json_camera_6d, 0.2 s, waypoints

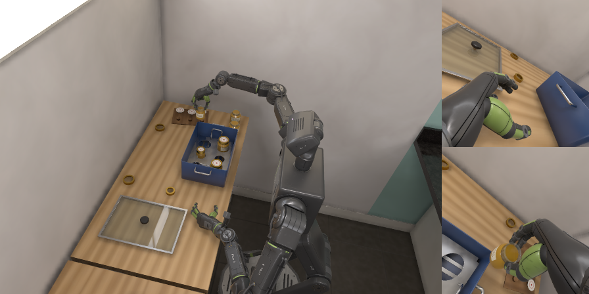R -113 -223 1881, -8 73 67, -99 -15 4, 33, tips 15 22 124, 25 70 126, 6 68 125, -10 41 57, -22 41 52. L -71 282 1575, -2 -43 90, 100 7 5, 76, tips 15 -1 124, 24 -92 125, 7 -92 125, -10 -40 66, -22 -39 59. Base. Camera 1348, 9 -73 -68
{"right": {"position": [-0.113, -0.223, 1.881], "rotation": [-0.128, 0.662, -0.738, -0.988, -0.147, 0.040], "gripper": 0.033, "thumb": [0.015, 0.022, 0.124], "index": [0.025, 0.070, 0.126], "middle": [0.006, 0.068, 0.125], "ring": [-0.010, 0.041, 0.057], "little": [-0.022, 0.041, 0.052]}, "left": {"position": [-0.071, 0.282, 1.575], "rotation": [0.083, -0.902, -0.423, 0.996, 0.067, 0.052], "gripper": 0.076, "thumb": [0.015, -0.001, 0.124], "index": [0.024, -0.092, 0.125], "middle": [0.007, -0.092, 0.125], "ring": [-0.010, -0.040, 0.066], "little": [-0.022, -0.039, 0.059]}, "base": [0.000, 0.000, 0.000]}

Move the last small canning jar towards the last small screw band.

{"right": {"position": [-0.145, -0.198, 1.846], "rotation": [-0.231, 0.642, -0.731, -0.970, -0.214, 0.118], "gripper": 0.018, "thumb": [0.018, 0.051, 0.115], "index": [0.022, 0.054, 0.121], "middle": [0.005, 0.055, 0.120], "ring": [-0.011, 0.042, 0.056], "little": [-0.021, 0.041, 0.052]}, "left": {"position": [-0.071, 0.282, 1.575], "rotation": [0.082, -0.902, -0.425, 0.996, 0.066, 0.052], "gripper": 0.076, "thumb": [0.015, -0.002, 0.124], "index": [0.024, -0.092, 0.125], "middle": [0.007, -0.092, 0.125], "ring": [-0.010, -0.040, 0.066], "little": [-0.021, -0.039, 0.059]}, "base": [0.000, 0.000, 0.000]}
